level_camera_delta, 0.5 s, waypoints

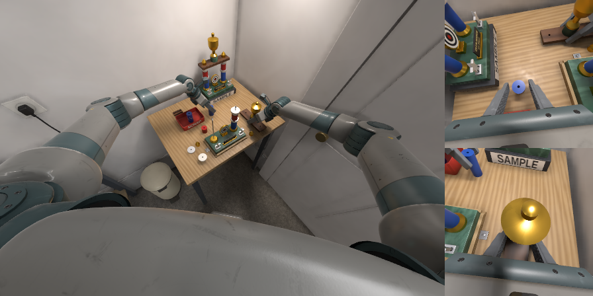R 190 710 623, -31 85 43, 81 0 58, 57. L -71 673 686, 41 87 28, 57 0 -82, 54. Base. Camera 729, 0 86 51, 100 0 0

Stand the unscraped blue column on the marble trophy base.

R500499500500500500490 L499506500500500500460 B500500500
